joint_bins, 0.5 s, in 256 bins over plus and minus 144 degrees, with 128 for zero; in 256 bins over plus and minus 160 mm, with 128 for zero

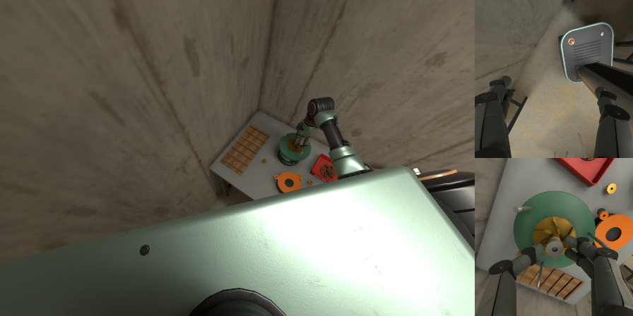R joints 10 29 85 29 -96 -168, 462 -420 175, 0 1 -100, -97 25 0, 32, tips 0 -25 146, 12 24 147, -12 25 147. L joints -58 10 116 6 -58 80, 70 275 53, 0 0 -100, -27 -96 0, 126, tips 0 75 146, 12 -74 147, -12 -74 147. Torso joints 907. Base. Camera 111 -15 867, 42 -10 -90, -23 -97 0

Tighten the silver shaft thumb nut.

128 128 128 128 128 128 41 128 133 128 128 124 128 128 119 128 128 128 128 128 128 128 255 128 128 128 128 128 128 128 128 128 128 128 128 128
